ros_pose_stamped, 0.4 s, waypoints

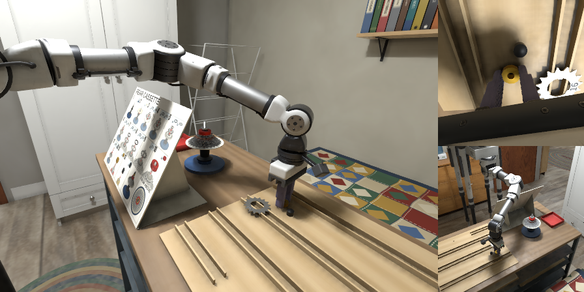R 787 -263 24, 0 0 -100, -99 -13 0, 25. Base. Camera 345 -548 377, 56 74 -38, 80 -60 3
pose: {position: {x: 0.7870, y: -0.2629, z: 0.0238}, orientation: {x: -0.751, y: 0.660, z: 0.002, w: 0.001}}
gripper: {position: 0.0250}
base: {forward: 0.0000, left: 0.0000, turn_left: 0.000}

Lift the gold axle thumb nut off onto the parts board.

pose: {position: {x: 0.7870, y: -0.2628, z: 0.0227}, orientation: {x: -0.751, y: 0.660, z: 0.001, w: 0.001}}
gripper: {position: 0.0360}
base: {forward: -0.0001, left: 0.0001, turn_left: 0.000}
